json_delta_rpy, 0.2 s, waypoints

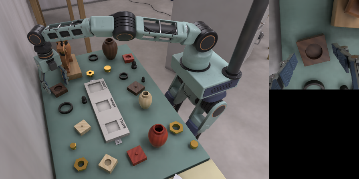R 688 -202 949, -1 1 -100, -94 -33 0, 84. Base. Camera 633 652 1673, -28 -65 -70, -92 40 0

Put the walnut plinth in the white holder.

{"arm": {"position": {"x": 0.4, "y": 0.9, "z": -6.0}, "rotation": {"roll": 0.0, "pitch": 0.0, "yaw": 0.6}}, "base": {"forward": 0.5, "left": 0.4, "turn_left": 0.0}}
